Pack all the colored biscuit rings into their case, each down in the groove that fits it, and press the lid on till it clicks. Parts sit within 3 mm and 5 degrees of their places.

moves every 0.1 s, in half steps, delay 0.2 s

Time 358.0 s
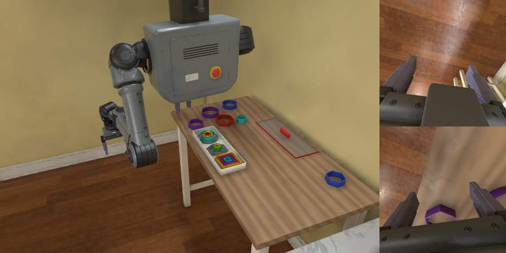C531 R478707650500600499563500578094e539609625 L399698533500600500591500541094e448651459

R504500501500500500467
R520500510500504500500
R541500520500506500500
R566500530500510500500
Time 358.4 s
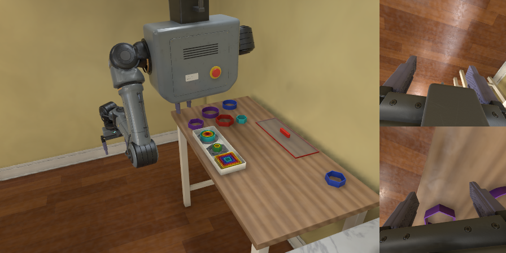C531 R478707651500600500563500578094e540609625 L399698533500600500591500541094e448651459

R580500537500512500500
R587500540500514500500
R589500543500514500500
R589500543500514500500
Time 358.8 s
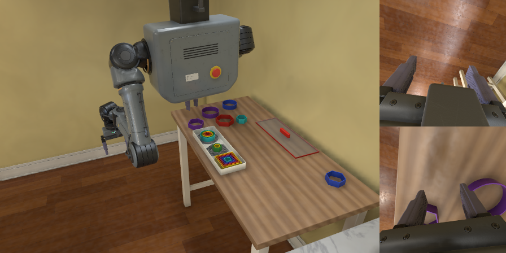C531 R494707658500600500569500572061e550608626 L399698533500600500591500541094e448651459

R589500543500514500500
R589502541500512500500
R587502540500514500500
R587502542500516500500
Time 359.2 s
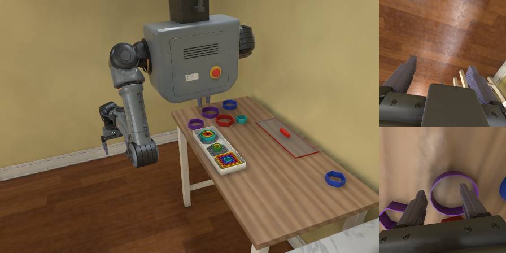C531 R513707668500600500576500564061e562606625 L399698533500600500591500541094e448651459

R587504542500516500500
R589508541500514500500
R589510541502512501500
R585512541502512501500
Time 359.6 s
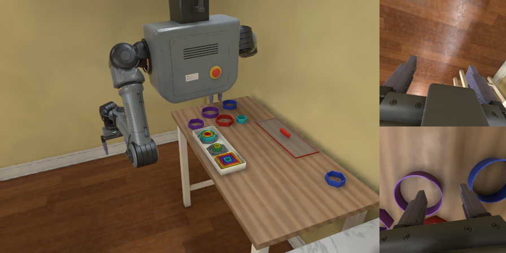C531 R533708677500600499583500555061e569604624 L399698533500600500591500541094e448651459

R579514539500510500500
R561514530500508500500
R543508521501506498500
R522504511501504498500
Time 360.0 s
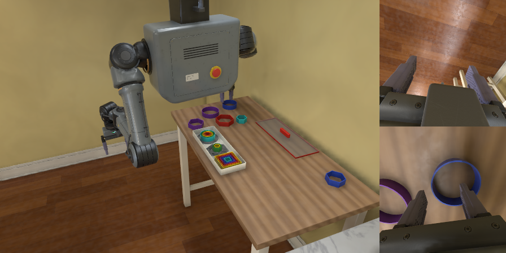C531 R551710686499600499588501548061e568605624 L399698533500600500591500541094e448651459

hold
hold
hold
R502500501
hold
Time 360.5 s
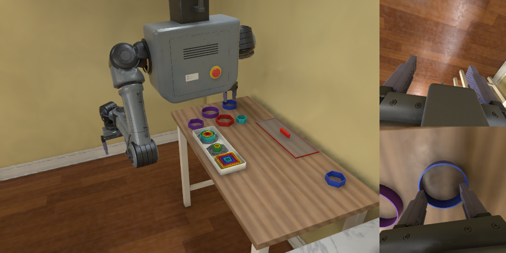C531 R555711688500600500589500546061e564606624 L399698533500600500591500541094e448651459

R500506500
R500518500
R500526500
R498524499
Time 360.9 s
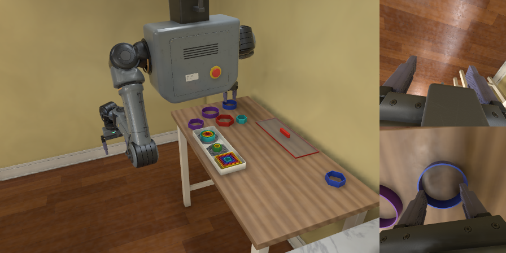C531 R556712688500600500589500546061e564606624 L399698533500600500591500541094e448651459

R499516502500500500514
R502508501
hold
hold
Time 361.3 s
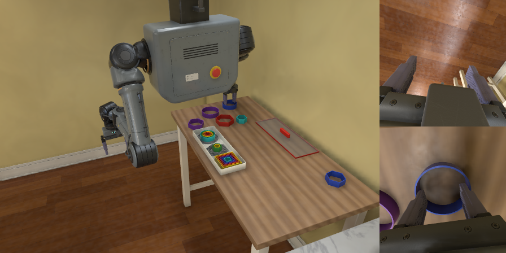C531 R556717688500600500589500546061e555610624 L399698533500600500591500541094e448651459

hold
hold
hold
hold
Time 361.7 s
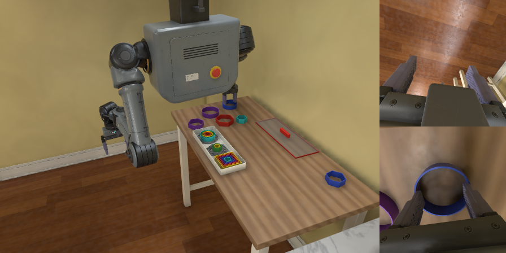C531 R556717688500600500589500546072e555611624 L399698533500600500591500541094e448651459

R500478500
R498450499
R500424494
R491418479
R476442450
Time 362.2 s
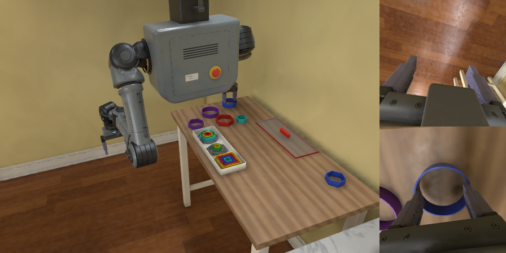C531 R555712688500600500589500546072e564607624 L399698533500600500591500541094e448651459

R464474422
R460496405
R457502406
R457504406
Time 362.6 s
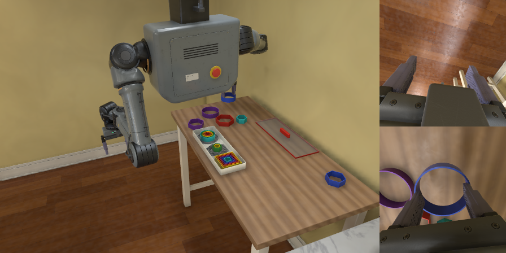C531 R551699678500600500589499545072e584600620 L399698533500600500591500541094e448651459

R457504406
R457504406e523496485
R456504408
R458502409
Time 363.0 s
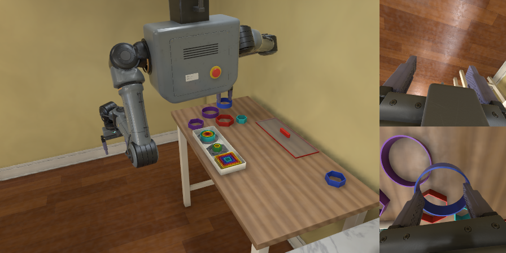C531 R542699657500600500589500545072e593600614 L399698533500600500591500541094e448651459

R459504407
R459504407
R458502409
R458504409
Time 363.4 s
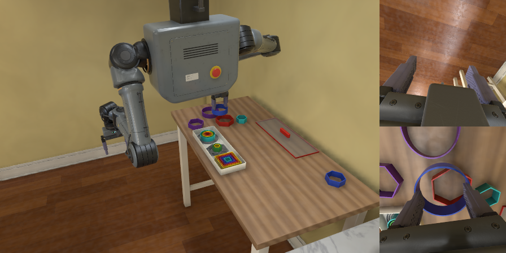C531 R532700633500600500589500545072e595602612 L399698533500600500591500541094e448651459

R458506409
R461510408
R460512409
R459514411e454528514
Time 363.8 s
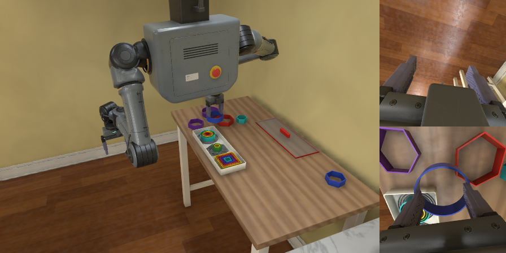C531 R524701615500600500589500546072e592606612 L399698533500600500591500541094e448651459

R460516414e445522520
R470512435e450514519
R479510453e459508516
R490504477e477502510
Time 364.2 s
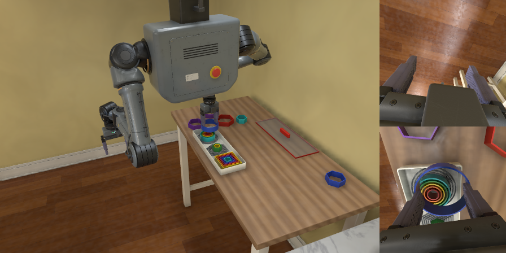C531 R515704595500600500589500546072e583613615 L399698533500600500591500541094e448651459

hold
R502500501
hold
hold
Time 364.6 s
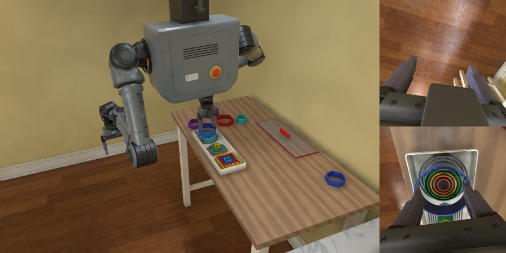C531 R512705589500600500589500546072e577614617 L399698533500600500591500541094e448651459

R500516500
R500530500
R500532500
R500528500
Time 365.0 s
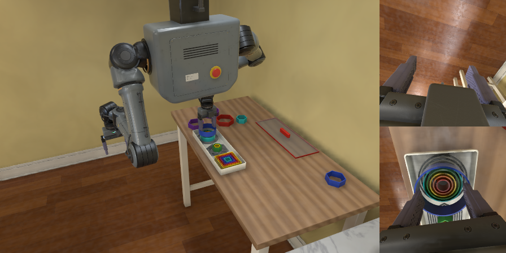C531 R512707589500600500589500545072e577614617 L399698533500600500591500541094e448651459

R500524500
R500518500
R500510500
hold
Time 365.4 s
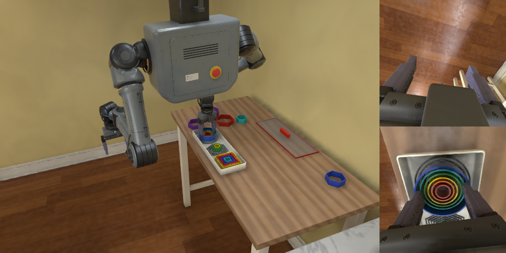C531 R512713589500600499589500546072e577617615 L399698533500600500591500541094e448651459

R500500500
R500500500500500500492
hold
hold
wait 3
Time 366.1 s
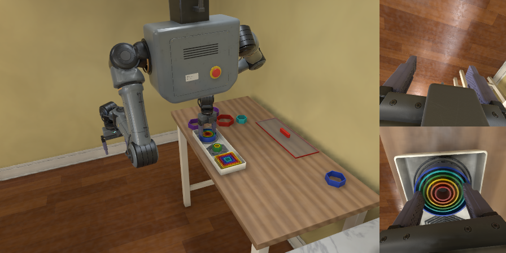C531 R512715589500600500589500546072e577617615 L399698533500600500591500541094e448651459

hold
hold
R500476504
R501452513
R504454545
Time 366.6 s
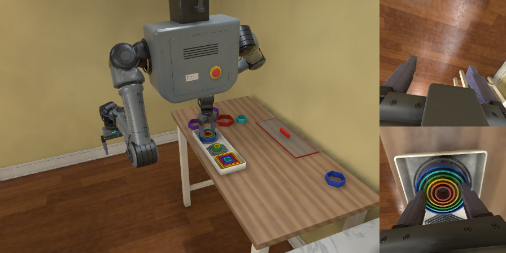C531 R513714589500600500589500546064e577617615 L399698533500600500591500541094e448651459

R509470576500500500511
R512486597
R514498602
R513504604
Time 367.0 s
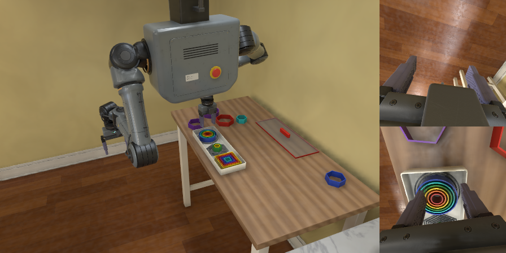C531 R514705601500600500589500546064e580611617 L399698533500600500591500541094e448651459

R512504603
R512506603
R512506603e487486512
R512508601e482486514
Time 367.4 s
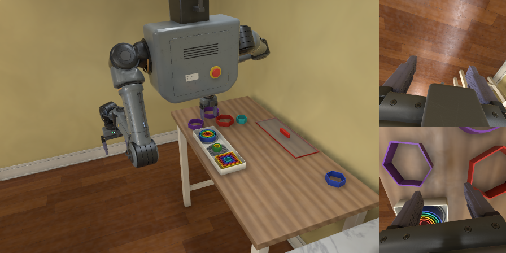C531 R516706625500600500589500546075e583606618 L399698533500600500591500541094e448651459

R512512603
R512516601
R512516597
R509514576
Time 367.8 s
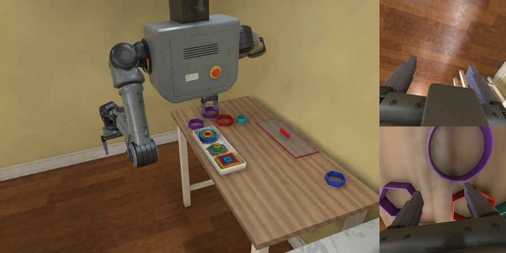C531 R519709648500600499589500546075e579604621 L399698533500600500591500541094e448651459

R508510552
R505504526
hold
R500500500
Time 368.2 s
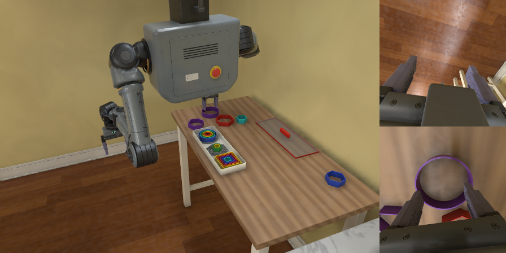C531 R521711663500600499589501546075e571605623 L399698533500600500591500541094e448651459

hold
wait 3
R501502498
hold
hold
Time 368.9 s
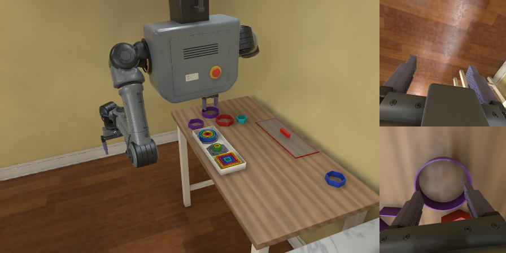C531 R521711663500600500589500546075e571605623 L399698533500600500591500541094e448651459

hold
R499510502
R500522500
R501526498
R500522500500500500514
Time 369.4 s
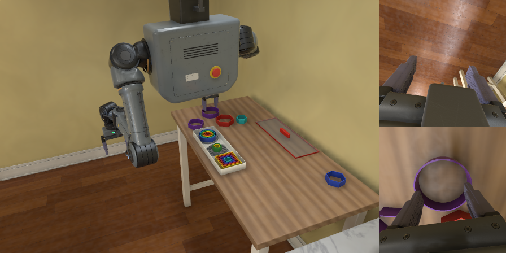C531 R521712663500600500589500546075e570605623 L399698533500600500591500541094e448651459

R500512500
hold
hold
hold
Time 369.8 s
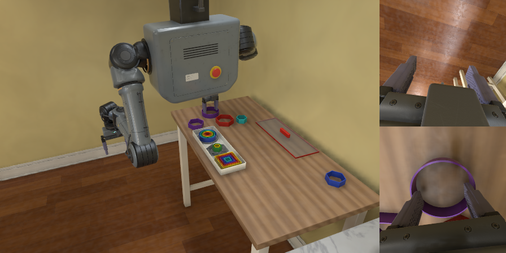C531 R521717663500600500589500546075e568607623 L399698533500600500591500541094e448651459

hold
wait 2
R500476500
R500450500
R500426494
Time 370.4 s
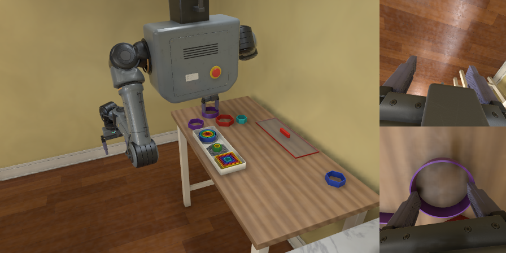C531 R521717663500600500589500546086e568607623 L399698533500600500591500541094e448651459

R498418478
R493442446
R490476415
R488498399
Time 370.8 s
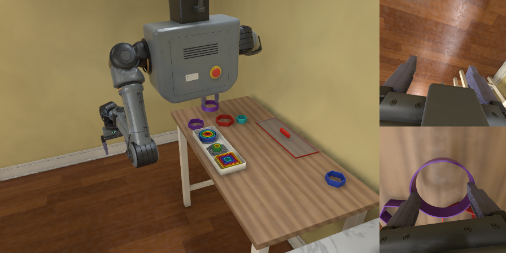C531 R521702660500600500589500545086e575601623 L399698533500600500591500541094e448651459

R488504399
R487504401e516504491
R488506399
R487506401
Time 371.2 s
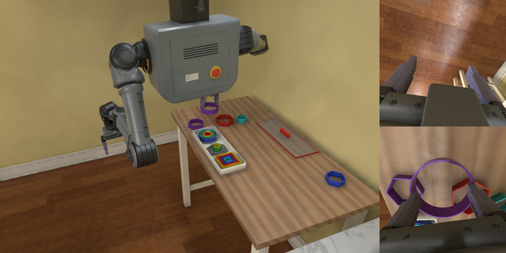C531 R518699640500600500589500545086e582601620 L399698533500600500591500541094e448651459

R488508399
R488510399
R489512401
R488516403
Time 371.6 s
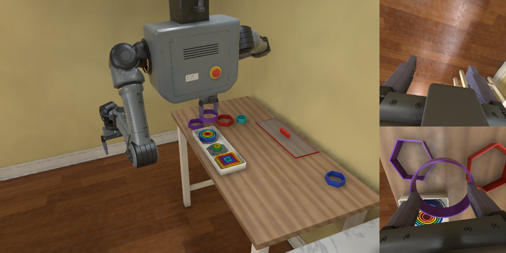C531 R516700617500600500589500545086e584604618 L399698533500600500591500541094e448651459

R489518408
R490514425
R493508450
R497504475
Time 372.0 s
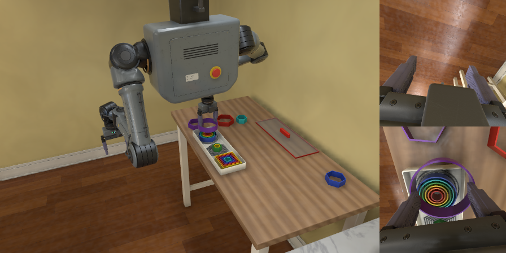C531 R513704596500600500589500545086e580611617 L399698533500600500591500541094e447651459

hold
R500500500
hold
R500504500
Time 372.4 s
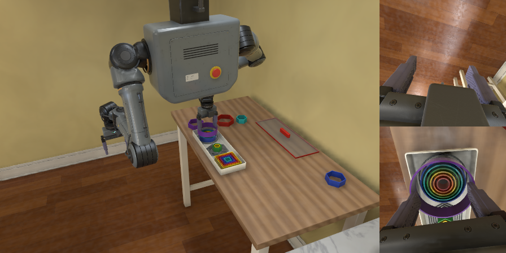C531 R512705589500600500589500545086e577614616 L399698533500600500591500541094e448651459

R502516501
R502530501
R501534498e497508497
R501530498
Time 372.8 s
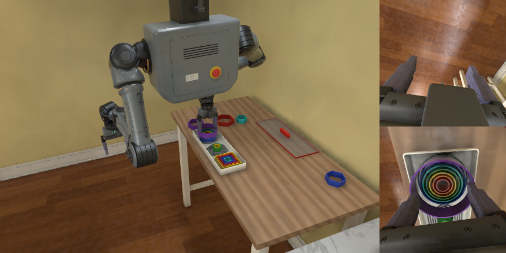C531 R513707589500600500589500545086e578615616 L399698533500600500591500541094e448651459

R500524500
R502518501
R500510500
hold
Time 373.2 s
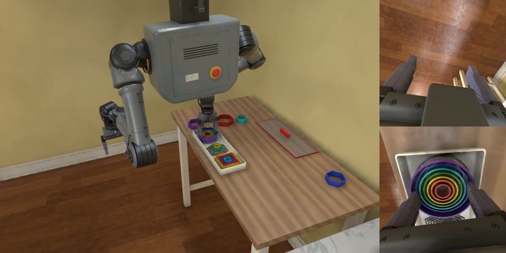C531 R513714588500600500589500545086e577617615 L399698533500600500591500541094e447651459

hold
R500500500500500500493
hold
R500500500500500500493
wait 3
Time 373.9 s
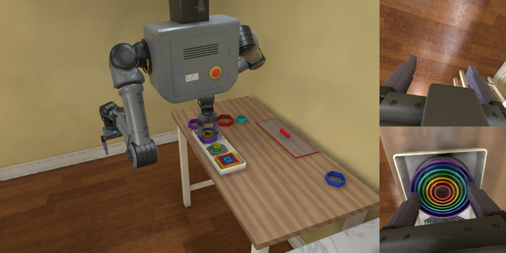C531 R513715589500600500589500546081e577617615 L399698533500600500591500541094e448651459

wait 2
R501476503
R506454507500498500500
R521456519500490500500
R538468530500482500492
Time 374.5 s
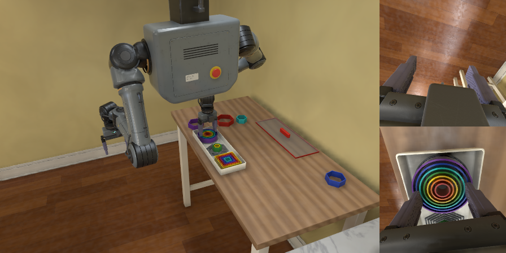C531 R513711589500600500589500546079e577616615 L399698533500600500591500541094e448651459

R556484545500474500500
R567496554500468500500
R571502560500464500500
R571504560500464500500
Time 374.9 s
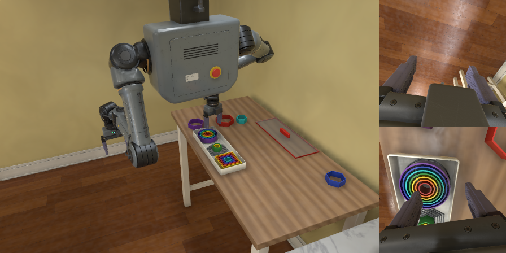C531 R523705597500600500580500559072e587608614 L399698533500600500591500541094e448651459

R571506560500464500500
R570506557500466500500
R563504552500466500500
R560504551502464501500
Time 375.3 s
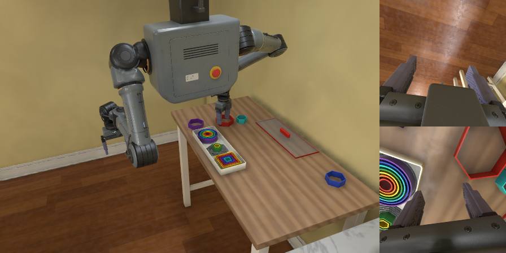C531 R538706610500600500561500579071e601599608 L399698533500600500591500541094e448651459

R563508554502466501500
R572512558500470500500
R573514560500468500500
R569516559500468500500e508484495
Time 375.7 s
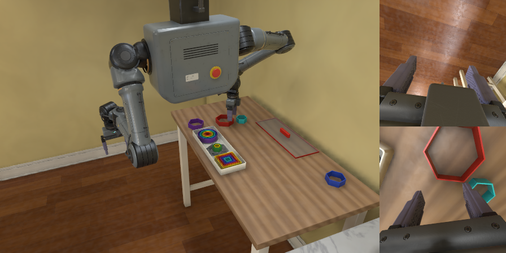C531 R553708622500600500539500592071e608594603 L399698533500600500591500541094e448651459

R555514547501474498500
R537510532501482498500
R518506514500490500500
hold
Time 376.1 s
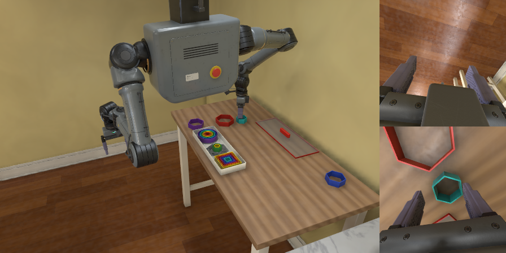C531 R566711634500600500519500598071e610591601 L399698533500600500591500541094e448651459

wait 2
R500500500
R500502500
R500516500
R500532500
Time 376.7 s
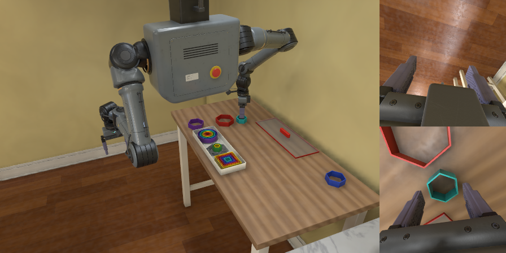C531 R568711635500600500516500599071e611591601 L399698533500600500591500541094e448651459

R498538499
R497534501500500500483
R500520500
R502508501
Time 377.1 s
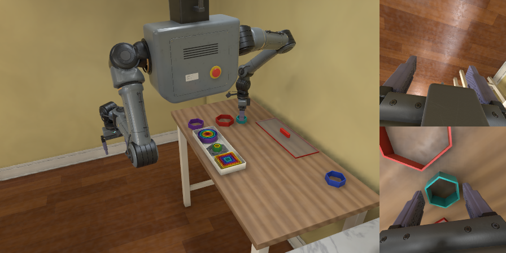C531 R568717635500600500516500599071e608594603 L399698533500600500591500541094e448651459

hold
hold
hold
hold
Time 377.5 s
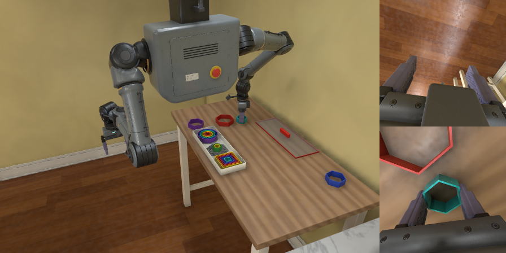C531 R568720635500600500516500599057e607596604 L399698533500600500591500541094e448651459

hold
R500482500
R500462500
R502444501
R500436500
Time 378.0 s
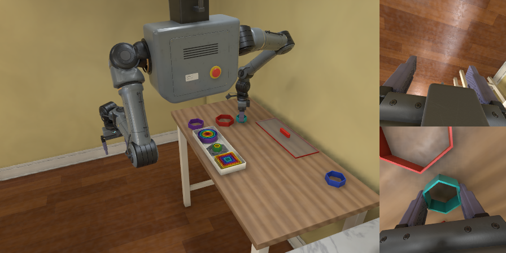C531 R568717635500600500516500599057e608595603 L399698533500600500591500541094e448651459

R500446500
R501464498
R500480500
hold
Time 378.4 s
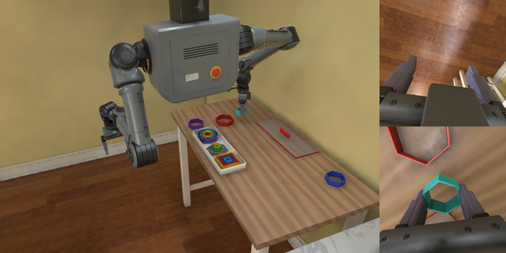C531 R568705635500600500516500599057e612589600 L399698533500600500591500541094e448651459

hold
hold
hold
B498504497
